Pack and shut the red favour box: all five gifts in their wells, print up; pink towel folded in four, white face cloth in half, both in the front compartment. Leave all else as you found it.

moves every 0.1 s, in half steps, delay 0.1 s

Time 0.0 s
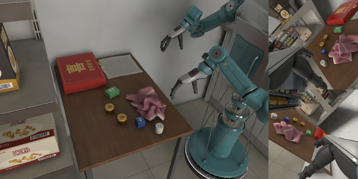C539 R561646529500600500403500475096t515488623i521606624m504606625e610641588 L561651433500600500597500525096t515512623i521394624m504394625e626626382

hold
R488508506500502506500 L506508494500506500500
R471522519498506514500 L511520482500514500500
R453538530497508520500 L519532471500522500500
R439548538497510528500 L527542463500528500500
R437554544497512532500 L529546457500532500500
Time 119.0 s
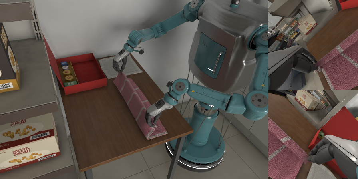C539 R486684521500600500408500460000t513537625i518551626m505552626e547647592 L529683416500600500592500540000t515458625i522440624m504446627e617631393

R557546527 L558546519
R546546522502500500500 L546544516
R525546511 L527544507
R506544503 L508544499
R496540500 L496540496
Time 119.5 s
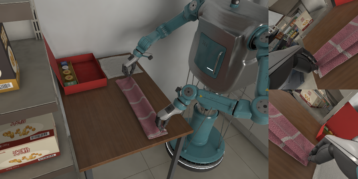C539 R498695527500600500408500461000t513537625i518551626m505552626e557650600 L541695421500600500592500540000t515458625i522440624m504446627e626636393

R494534499 L495532493
R496520500 L499520494498500500500
hold
hold
hold
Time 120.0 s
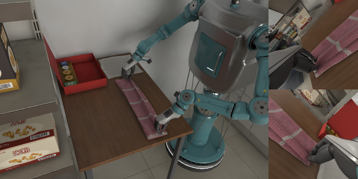C539 R497700526500600500408500461000t513537625i518551626m505552626e557652599 L540701421500600499592500540000t516458625i522440624m504446627e625639394

Rt504521492i502487495m500495497 Lt501484493i499505498m500507495
Rt503509496i502499498m500503498 Lt500502499i499495501m500493499
Rt502494499i502509499m500511499 Lt500521500i500483501m500480499
Rt501488499i500512499m500515500 Lt500526501i500480501m500475500
Rt501486500i501517500m500514501 Lt499531500i500481500m500479499
R502506498500498500500t500487500i501516500 Lt499517500i500486500m500482498
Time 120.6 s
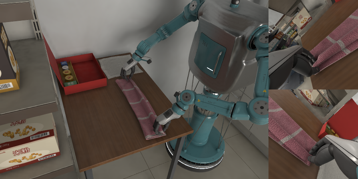C539 R497701526500600500408500461010t515534624i520557624m505561624e557652599 L540701420500600499592500540028t516472625i521427625m504431626e625639394

Rt500490500i501513500 Lt499507500i499491500m500487498
Ri501509501m499503501 Lm500490499
Rt500499501i500507501 Lt500499500i499498500
Rt501510499i500498500m500498499 Li500500499m500499500
Rt501519497i499491499m500495499 Li500501500m500503501
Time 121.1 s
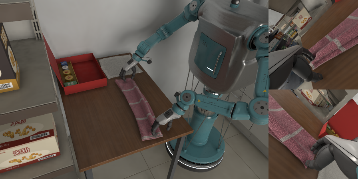C539 R497701526500600500408500460036t515521624i521573625m504570625e558652599 L540701420500600499592500540061t515488625i521413625m504411624e625639394

Rt502522495i499486498m500494498 Li500502500m500506501
Rm500495499 Li500503501m500507501
Rt500508498 Li500504501m500507501
Rt499499501i500499500
Rt499496502i500501501m500500501 Li500503500m500504500
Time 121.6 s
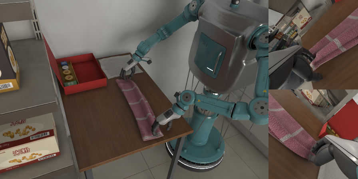C539 R497701526500600500408500460006t517542620i520562624m504564623e558652599 L540701420500600499592501540056t515488625i521416625m504417625e625639394

Rt499494502i500502501
Rt499495502 Li500502500
R500494502t499495502m500500501e495492505 L502494500
R498478504i501502501e491486509 L502476496
R497460506t499497501 L500460496500502500500
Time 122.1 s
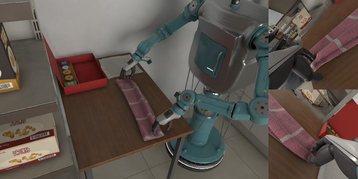C539 R497701526500600500408500460013t516536623i520564624m504564624e557651599 L540701420500600499592500540053t515488625i521419626m504420625e626639394

R502444504 L498450500500506500500i500499500m500499500e498472484
R510436497t500491500i500503500m500505500 L493456511500514500500m500498500
R522432488500498500500 L485472522500524500500
R539440474500492500500t500493500m500504500 L478488534502532500500
R555452462500484500500 L473494541502536500500
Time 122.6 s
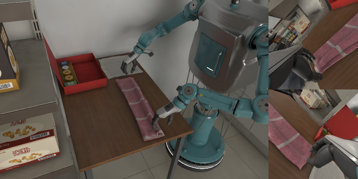C539 R499687526500600500409500459024t515528624i521567625m504567625e554647601 L539691422500600499595500531053t515488625i521419626m504419625e625633391

R568470452500478498500 L473498545500538500500
R577482447500474498500 L471498545500540500500
R575490448500476500500 L471498545500540500500
R563494457500478500500 L473496545500538500500
R544496471500484498500 L473498545500538500500
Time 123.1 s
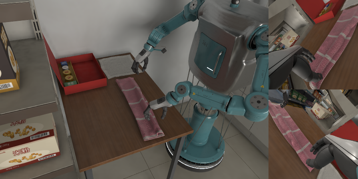C539 R517679514499600500418500443028t515525624i521568625m504568625e554649597 L531690433500600499600500496054t515488625i521419626m504419625e617632394

L473498545500538500500
R504500496 L473500545500540500500e458484515
L473500545502540500500
L471498543502538500500
L473498545500538500500
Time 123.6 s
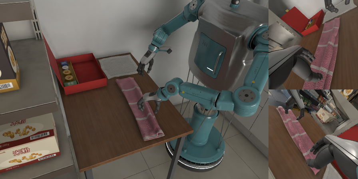C539 R523678511500600501422501437028t515525624i521568625m504568625e553651595 L524689445500600499592500461054t515488625i521419626m504419625e607629398

L473496545500540500500
L473498545500540500500
L471498545500538500500
L473500545500538500500
L473498543500540500500
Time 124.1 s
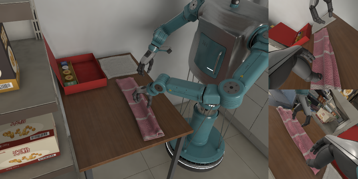C539 R523678511500600501422501438028t515525624i521568625m504568625e553651595 L517689457500600500573500432054t515488625i521419626m504419625e595628407

L473498543500540500500
L475498541500536502500
L478498536500530502500
L485498522500520500500
L493500511500510500500
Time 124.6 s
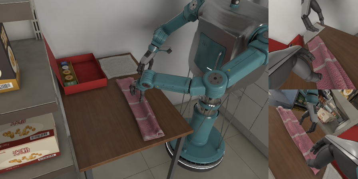C539 R523678511500600501422501438028t515525624i521568625m504568625e553651595 L510688468500600500547500412054t515488625i521419626m504419625e584628422

hold
hold
hold
L502522502
L502544504498502500500
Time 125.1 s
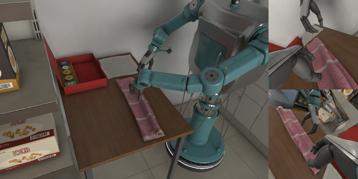C539 R523678511500600500422500438028t515525624i521568625m504568625e553651595 L509689470500600500543500410054t515488625i521419626m504419625e583627425

L499554506498504500500
L497552506
L498544504
L500530500500500500500
L500516500
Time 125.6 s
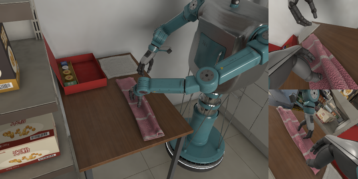C539 R523678511500600501422501438028t515525624i521568625m504568625e553651595 L509701471500600500541500409054t515488625i521419626m504419625e582632433

hold
hold
Lt500497500i500503500m500502501
Lt500495500i500505500m500504501
R498500500 Lm500505500
Lt500495500i500505500m500505500
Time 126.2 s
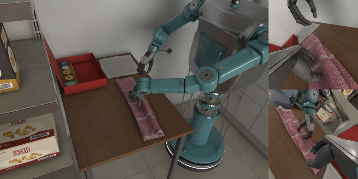C539 R523678511500600500422500438028t515525624i521568625m504568625e554651595 L508701471500600500541500409051t515488625i521422626m504421625e582632434

Lt500495500i500505500m500505500
Lt500495500i500505500m500505500
Lt500495500i500506500m500505500
Lt500495500i500506500m500505500
Lt500494500i500506500m500505500
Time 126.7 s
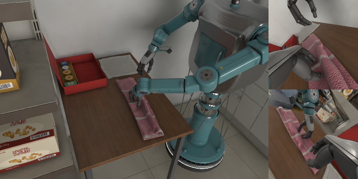C539 R523678511500600500422500438028t515525624i521568625m504568625e553651595 L508701471500600500541500409042t515485625i521427626m504428625e582632434

Li500506500m500505500
Lt500493499i500507499m500505500
Lt500493499i500507499m500505500
Lt500493499i500506499m500505500
Li500505500m500505500
